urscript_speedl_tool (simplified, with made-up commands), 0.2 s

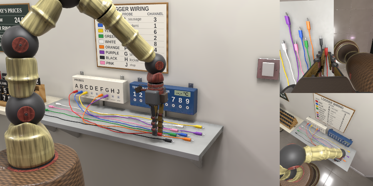R 54 498 1168, 0 100 0, -50 0 -87, 11. Base. Camera 549, -1 28 96, 100 3 0

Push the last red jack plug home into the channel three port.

speedl(in_tool([-0.107, -0.116, -0.144, 0.01, 0.01, -0.92]), a=5)
rq_move(255)
set_base([0.000, 0.000, 0.00])
